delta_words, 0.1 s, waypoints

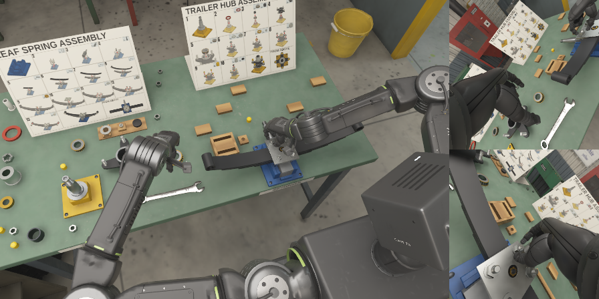R 178 874 517, 1 100 0, -67 0 74, 12, tips 13 22 104, 13 57 106, 6 37 62, -9 35 55, -18 33 50. L -111 755 396, 0 100 0, -14 0 -99, 45, tips 13 0 104, 13 -79 106, 6 -37 62, -8 -34 55, -18 -33 50. Base. Camera 988, 3 88 48, 100 -3 0

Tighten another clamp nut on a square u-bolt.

R away 1 tipleft 1 close 9t486507500i512493500m500500499r500500499l500500500 L right 0 tipaway 0 close 1t500500500i500500500m500500499r500500499l500500500 B500501500
